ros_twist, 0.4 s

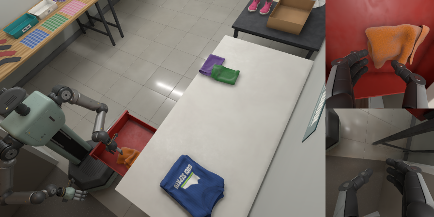R 446 -225 751, 40 28 -87, 86 20 46, 32, tips 0 -25 145, 23 23 147, 0 24 147, -23 23 146. L 465 159 748, 22 -3 -98, 97 11 21, 54, tips 0 37 145, 23 -35 146, 0 -35 146, -23 -36 146. Base. Camera 1259 -23 2266, -39 38 -84, 83 54 -14

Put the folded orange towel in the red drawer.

right_twist: {linear: {x: 0.000, y: 0.000, z: 0.000}, angular: {x: 0.00, y: 0.00, z: 0.00}}
right_gripper: {position: 0.031}
right_thumb: {thumb_x: 0.000, thumb_y: 0.000, thumb_z: 0.000}
right_index: {index_x: 0.000, index_y: 0.000, index_z: 0.000}
right_middle: {middle_x: 0.000, middle_y: 0.000, middle_z: 0.000}
right_ring: {ring_x: 0.000, ring_y: 0.000, ring_z: 0.000}
left_twist: {linear: {x: -0.004, y: -0.019, z: -0.011}, angular: {x: -0.05, y: 0.03, z: 0.22}}
left_gripper: {position: 0.055}
left_thumb: {thumb_x: 0.000, thumb_y: 0.000, thumb_z: 0.000}
left_index: {index_x: 0.000, index_y: 0.000, index_z: 0.000}
left_middle: {middle_x: 0.000, middle_y: 0.000, middle_z: 0.000}
left_ring: {ring_x: 0.000, ring_y: 0.000, ring_z: 0.000}
cmd_vel: {linear: {x: 0.000, y: 0.000}, angular: {z: 0.000}}
